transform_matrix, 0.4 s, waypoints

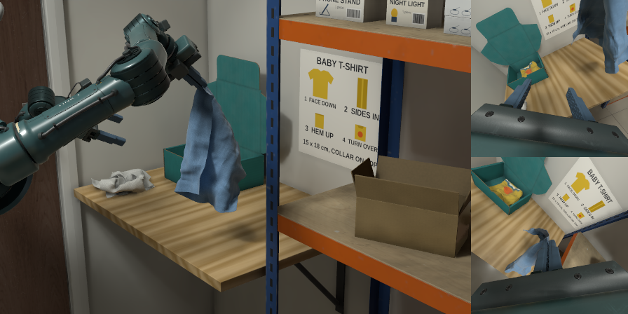R 625 -45 399, 75 6 -66, 59 -51 63, 2. L 509 155 263, 88 -12 -46, -36 -79 -50, 70. Base. Camera -292 -1390 754, 57 76 -31, 80 -61 -1
right matrix: 0.299 0.590 0.750 0.625 0.858 -0.510 0.060 -0.045 0.418 0.626 -0.658 0.399; gripper: 0.002
left matrix: 0.300 -0.363 0.882 0.509 -0.603 -0.789 -0.120 0.155 0.740 -0.496 -0.455 0.263; gripper: 0.070
base: 0.000 0.000 0.000

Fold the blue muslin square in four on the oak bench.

right matrix: 0.315 0.555 0.770 0.646 0.808 -0.583 0.090 -0.029 0.499 0.593 -0.632 0.423; gripper: 0.000
left matrix: 0.318 -0.334 0.887 0.506 -0.363 -0.908 -0.212 0.134 0.876 -0.254 -0.409 0.244
